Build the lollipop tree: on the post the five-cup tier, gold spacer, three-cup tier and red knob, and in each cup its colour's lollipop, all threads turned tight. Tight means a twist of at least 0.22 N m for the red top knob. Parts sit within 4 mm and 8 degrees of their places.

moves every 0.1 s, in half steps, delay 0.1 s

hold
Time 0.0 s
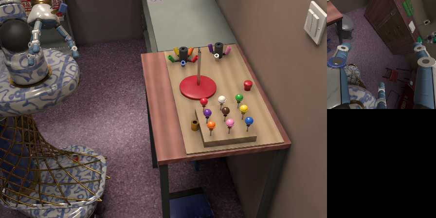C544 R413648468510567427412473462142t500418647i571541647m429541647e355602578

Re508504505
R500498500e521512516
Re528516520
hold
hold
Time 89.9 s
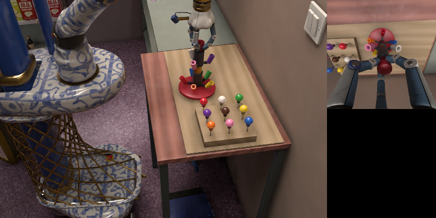C544 R530679519498600499552502585017t500488644i518509645m484507644e462600480

R504496504498604500500i475488484m522490487
R504496502498604498500e493478531
R504496504500604498500
R504496504500604500500
R504496502498606500500
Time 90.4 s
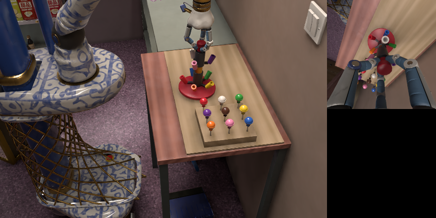C544 R530679519498600500600502505016t500489644i517509645m484507644e459593489

R506496501498606498500e494486529
R504496502500604498500
R504496500500604498500
R504496500498604500500
R504494500498604500500t501516491i476486484m523492487
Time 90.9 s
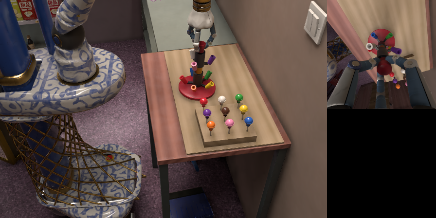C544 R530679519498600500559501420016t500489644i517509645m483507644e458589497

R504494498500606498500e496492520
R504494498500606498500
R504494498498606500500
R502494500498604500500
R502492498498604498500
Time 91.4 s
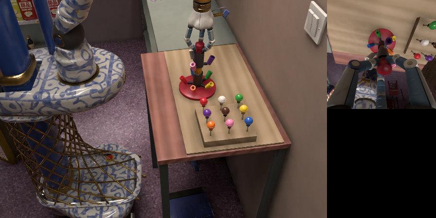C544 R530679520498600500466500406016t500488644i517509645m484507644e457587504

R500490496498602498500t500513493i480488488m519493490e495494516
R500490498500570500500t500505498i492495497m508497497
R500490498500536500500t500499500i499500500m499500500
Ri500501500
Rt500500499i501501499m499501499
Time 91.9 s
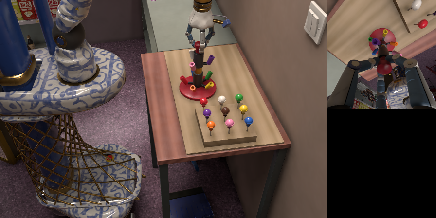C544 R531679520499600500412499452020t500486645i519509646m482508646e457586507

Rt500500499i501501499m500501499
Rt500496499i504503499m497503499
R498492496500500500500t500489500i507506500m494507500
R498494498500498500500t500487500i508507500m493508500
R500498500500494500500i504504501m495507501
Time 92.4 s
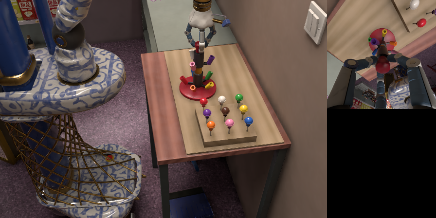C544 R531678519499600500412499453033t500479645i523512645m476511646e456586507

R500500500500480500500t500497501i500500501m499502501
R500500500500442500500i497498501m502499501
R500500500500408500500
R500500500500394500500t500501500
R500500500502392500500e504506474
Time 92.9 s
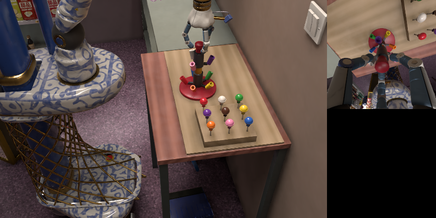C544 R531678519499600500437499422043t500470647i526515647m474515647e456587506

R500500500502394500500
R500500498502394500500
R498500500500392500500e504510474
R500498500500392500500
R500498500502392500500
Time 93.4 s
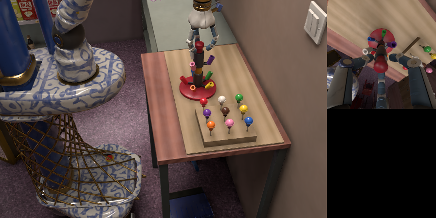C544 R530678519498600500532500405042t500471646i525514647m475515647e457588499

R500500500502392500500e505514469
R500500500502392500500
R500500500500394500500
R500500500500392500500e507518467
R498500500502392500500
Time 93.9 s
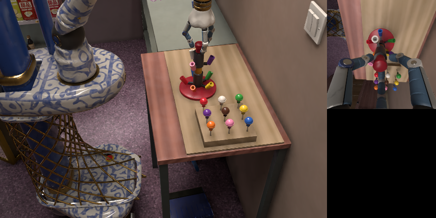C544 R531678519499600500597501476042t500471646i525514647m475515647e459592492

R500500498502394500500
R500500500500392500500e511526465
R500500502500392500500
R500500500500392500500
R498500500500392500500e513530467
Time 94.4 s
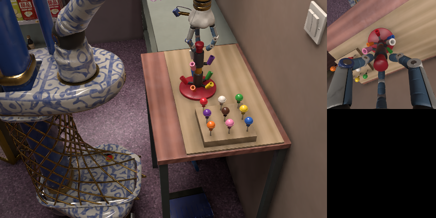C544 R531678519499600500572501570042t500471646i525514647m475515647e461598483

R500500500502392502500
R500500498502392502500
R500500500502392500500
R498500502500392500500e514536473
R500500500500392500500
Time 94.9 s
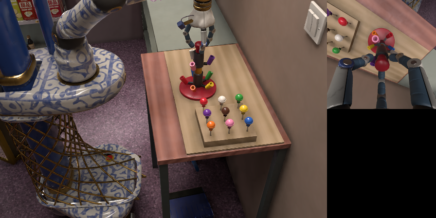C544 R531678519498600500479500598042t500471646i525514647m475515647e464606475

R500500500502394500500
R500500500502394500500
R498500500502392500500e514538479
R500500500502392500500
R500500500502390500500
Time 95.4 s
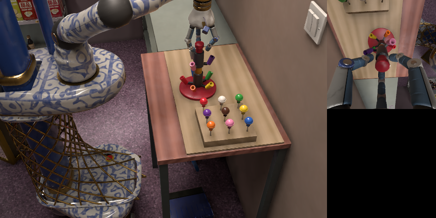C544 R531678519499600500406499535042t500471646i525514647m475515647e468616468

R500500502502398500500t500504500i496498500m504498500e513534489
R500500500500414500500t500505500m505497500
R500500500500434500500i495497500
R498500500500460500500t500505500i495497500m505497500
R498500500500484500500t500505500i495497500m505497500
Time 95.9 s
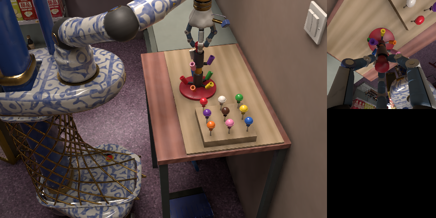C544 R531678519499600500412499453033t500475646i521512647m478513647e471623466

R500500500500496500500t500505500i500500499m501500499
Rt500501499i496498498m504498498
Rt500507496i488493494m512494494
Rt500513494i481488490m520489490
R500498500500512500500t500519490i474485484m526486484
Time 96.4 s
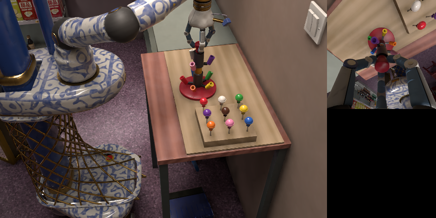C544 R531678519499600500416498446027t500479646i519511646m480511646e471624466

R500498500500552498500t500521489i472483481m529484481e494488503
R500496500498588498500
R500494500498602500500
R500494500500604500500i473485482m526485483e489468513
R500494500500606500500
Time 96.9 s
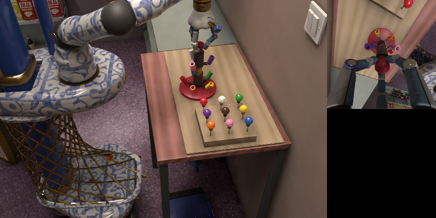C544 R531679519499600499400499507022t500482645i517509646m484510645e469619467

R500496500498606500500
R500496502498604500500e490468519
R500496502500606500500
R500496500500604500500
R500494502498604500500i471486482m523484484e490468525
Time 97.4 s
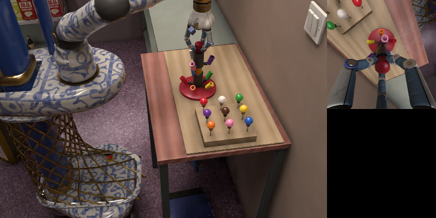C544 R531679519499600500451500587021t500482644i518509646m485510645e466610471

R500494502498604500500
R500494502500604500500
R500494502500606500500
R502494504500604500500e490472529
R504494504500604500500
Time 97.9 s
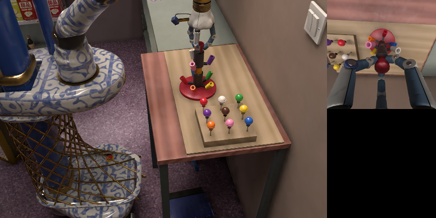C544 R530679519498600499544501590021t500482645i517509646m484509645e462601479

R504496502500604500500
R502496502498604500500e491476533
R502494502498604500500
R502494502500606500500
R502496502500606498500e493480531
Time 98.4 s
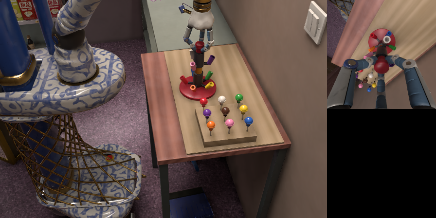C544 R530679519498600500599502514021t500481645i516509645m484508645e460595487

R502496500498606498500
R504494500498606500500i474487483
R504494500498606500500e496488528
R502494500498604500500
R502494500498604500500
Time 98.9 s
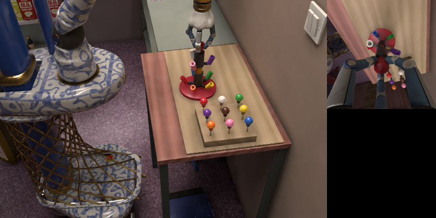C544 R530679519498600500566501425021t500481645i515509645m483507646e458590495

R502494500498604500500i475485483m526487483
R502494498498606498500e494490523
R502494500498604498500
R502494500498604500500
R502494500500604500500
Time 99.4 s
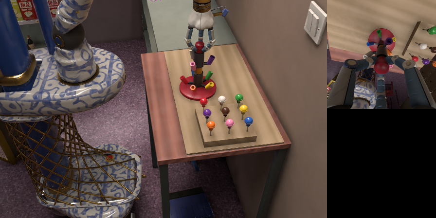C544 R530679519498600500476500403021t500481645i515509645m483508646e457588502

R502492500500606500500
R500492500498594500500t500513494i483489490m518491490
R500492500498560500500t500503499i496497498m505497498e499498506
R500492500500526500500t500499500i500500499m500499500e500500498
Rt500499500i500500499m499499500
